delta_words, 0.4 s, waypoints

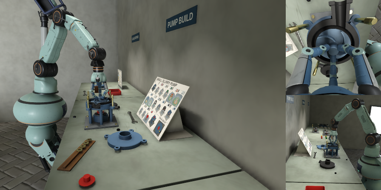R -257 245 1047, 1 100 0, -94 1 34, 24, tips 0 -20 146, 16 10 146, -18 10 146. Base. Camera 1258, 0 22 98, 100 -1 0

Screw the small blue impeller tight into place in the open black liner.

R up 2 ccw 4 open 7t500495500i504502500m496502500 B500500500
